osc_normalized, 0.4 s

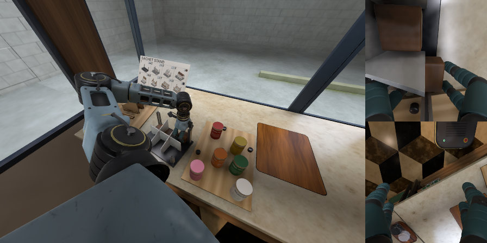R 343 -328 334, 0 0 -100, 0 100 0, 112, tips 19 -66 131, 19 66 131, -19 66 131, -19 -66 131. L 338 405 47, 1 1 -100, 94 35 1, 49, tips 19 34 131, 19 -32 131, -19 -33 131, -19 33 131. Base. Head 55 45. Camera 99 67 568, 40 58 -71, 82 -57 0

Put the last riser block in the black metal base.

[0.000, 0.000, 0.000, 0.000, 0.000, 0.000, -1.00, 0.000, 0.000, 0.000, 0.000, 0.000, 0.000, 0.000, 0.000, 0.000, 0.000, 0.000, 0.000, 0.002, 0.002, 0.005, 0.000, 0.000, 0.000, 0.39, 0.000, 0.000, 0.000, 0.000, 0.000, 0.000, 0.000, 0.000, 0.000, 0.000, 0.000, 0.000, 0.000, 0.000, 0.000, 0.000, 0.000]
